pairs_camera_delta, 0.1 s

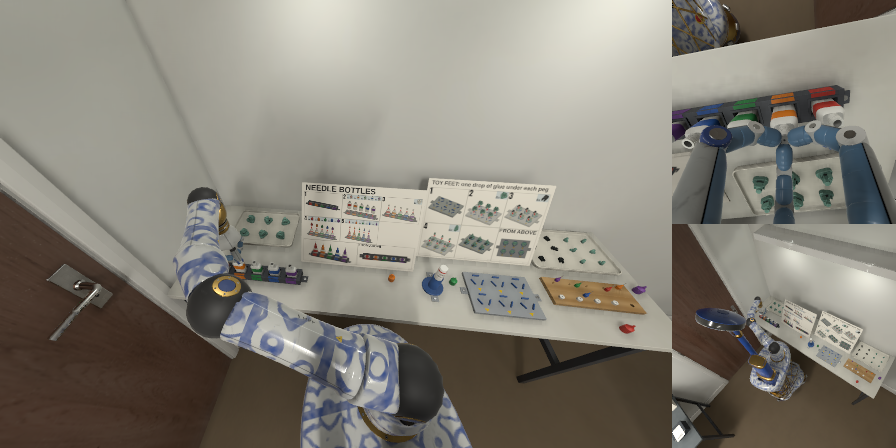R -339 117 759, 0 69 72, -70 -51 49, 8, tips 0 -12 132, 11 7 133, -10 6 132. Base. Camera 1508, 0 -69 -73

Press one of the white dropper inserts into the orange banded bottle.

position x=+0 y=+2 z=+2 rotation rx=+0.0 ry=-0.3 rz=-0.4 grip=+1 thumb thumb_x=+0 thumb_y=+19 thumb_z=-16 index index_x=-25 index_y=-15 index_z=-26 middle middle_x=+24 middle_y=-14 middle_z=-25 | base forward=+0 left=+0 turn_left=+0.0
